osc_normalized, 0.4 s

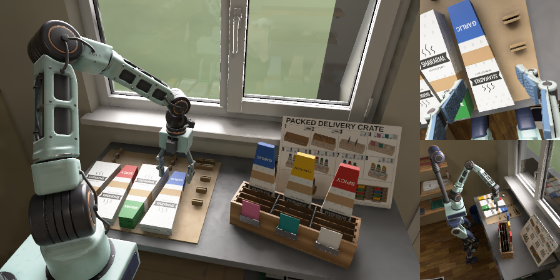R 451 -86 153, -1 8 -100, -5 -100 -8, 90. Base. Camera -342 -384 846, 82 18 -55, 21 -98 -1

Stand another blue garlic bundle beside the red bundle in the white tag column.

[0.008, 0.176, -0.271, -0.103, 0.345, 0.075, -0.30, 0.000, 0.000, 0.000]
